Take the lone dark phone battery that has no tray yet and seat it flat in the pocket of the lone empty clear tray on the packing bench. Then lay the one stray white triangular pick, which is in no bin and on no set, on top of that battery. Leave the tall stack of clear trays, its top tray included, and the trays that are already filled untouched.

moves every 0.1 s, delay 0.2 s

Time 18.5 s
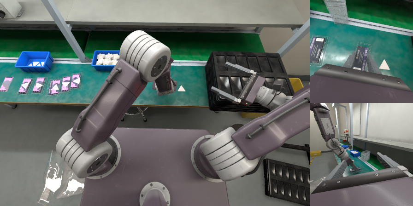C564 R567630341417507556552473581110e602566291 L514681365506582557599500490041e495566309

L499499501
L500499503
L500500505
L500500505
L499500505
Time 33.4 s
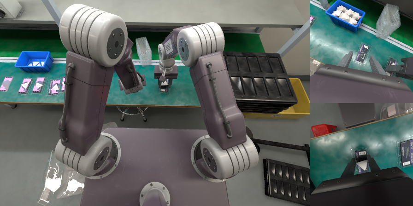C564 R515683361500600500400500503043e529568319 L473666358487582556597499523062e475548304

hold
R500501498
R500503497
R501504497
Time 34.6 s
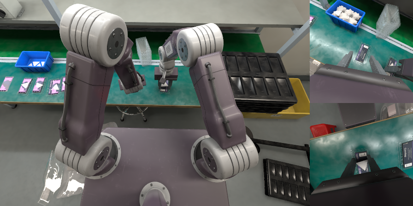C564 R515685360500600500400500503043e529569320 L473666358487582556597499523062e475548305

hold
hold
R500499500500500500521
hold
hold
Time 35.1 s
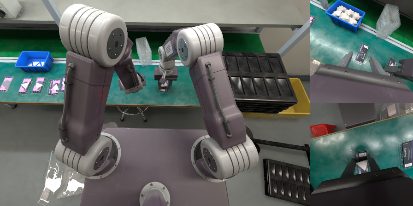C564 R515685360500600500400500503043e528569320 L473666358487582556597499523062e475548305

hold
hold
hold
R500491498
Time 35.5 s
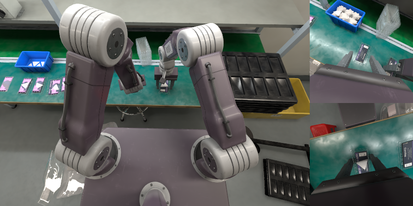C564 R515685360500600500400500503064e529569320 L473666358487582556597499523062e475548305

R501476497
R503465491
R506460483
R508463477
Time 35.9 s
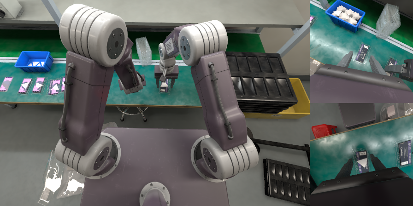C564 R515678359500600500400500503064e529565318 L473666358487582556597499523062e475548304

R508471476
R506481482
R503492491
R501498497
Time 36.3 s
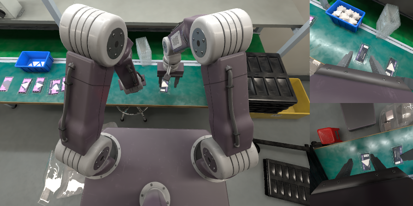C564 R518665351500600501400500503064e532552309 L473666358487582556597499523062e475548305

hold
hold
hold
hold
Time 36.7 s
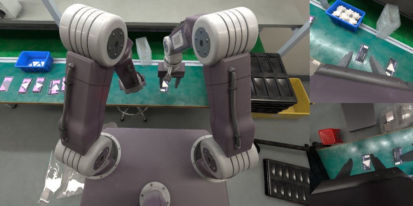C564 R519664349500600500400500503064e533550306 L473666358487582556597499523062e475548305

hold
hold
hold
hold
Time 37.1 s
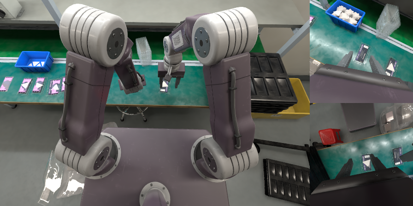C564 R519664349500600500400500503064e533550307 L473666358487582556597499523062e475548305

hold
hold
hold
hold
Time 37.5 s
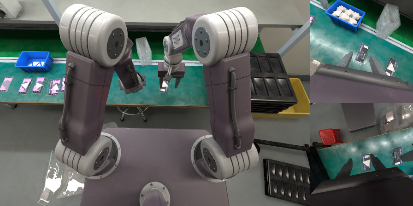C564 R519664349500600500400500503064e533550307 L473666358487582556597499523062e475548305

done
